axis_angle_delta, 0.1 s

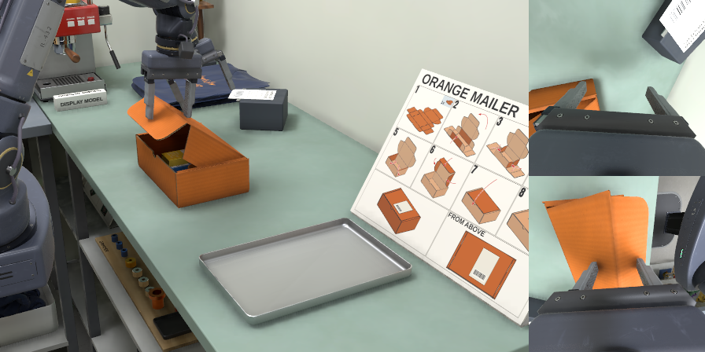R 443 -1 159, -13 0 -99, -99 -1 13, 71. L 595 162 124, 31 -19 -93, 94 -9 33, 110. Base. Camera 3 -1289 625, 41 81 -41, 89 -45 0

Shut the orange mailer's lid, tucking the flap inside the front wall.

right position: 0.0 -0.1 -0.1; rotation: -0.03 0.98 0.20 0.2; gripper: 7.1
left position: 4.2 -1.5 -1.2; rotation: -0.25 0.90 0.36 9.6
base: 0.0 0.0 0.0
